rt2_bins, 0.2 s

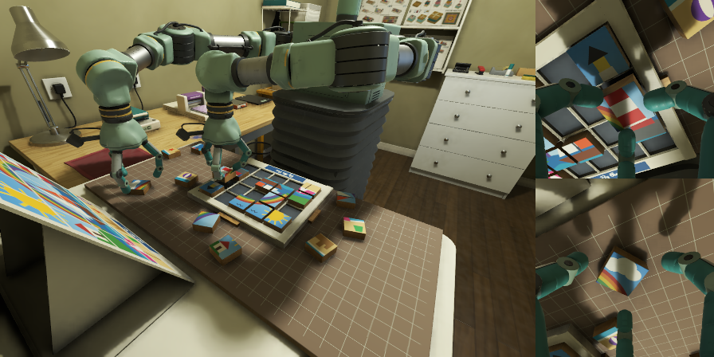R 637 -220 51, -1 -1 -100, -77 -63 1, 80, tips 0 -48 147, 42 24 147, -42 24 147. L 478 -66 58, 1 2 -100, 7 -100 -2, 44, tips 0 28 132, 28 -14 132, -28 -13 132. Base. Camera 845 359 377, -68 -52 -52, -63 78 4

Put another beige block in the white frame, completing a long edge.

0 128 129 128 128 128 128 111 128 128 128 128 128 128 128 128 128 128 129 128 128 128 128 203 128 128 128 128 128 128 128 128 128 128 128 128
